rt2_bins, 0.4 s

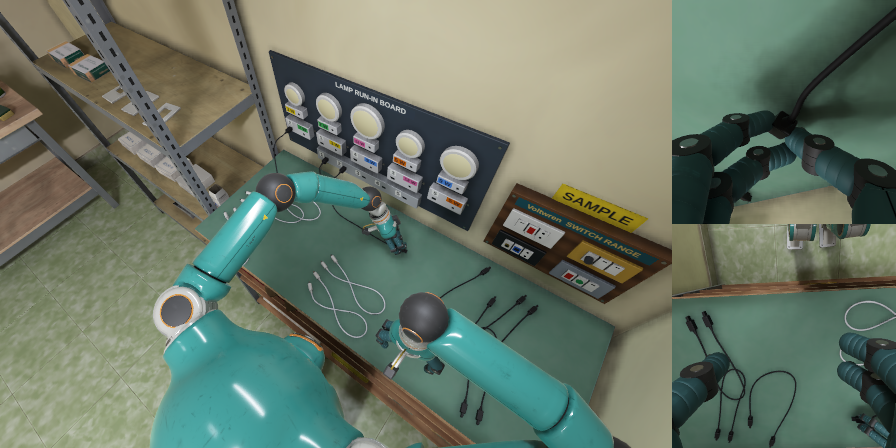R 284 -179 283, 0 0 -100, 0 100 0, 80, tips 0 -49 146, 12 47 146, -12 47 146. L 631 24 34, 13 -46 -88, 82 55 -17, 0, tips 0 10 144, 12 -14 147, -12 2 142. Base. Camera 96 -203 1024, 40 38 -83, 61 -79 -7

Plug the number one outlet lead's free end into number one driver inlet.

0 128 128 128 128 128 128 93 128 128 128 128 128 128 128 128 128 113 144 150 100 106 153 255 128 128 128 128 129 127 128 128 128 128 128 128
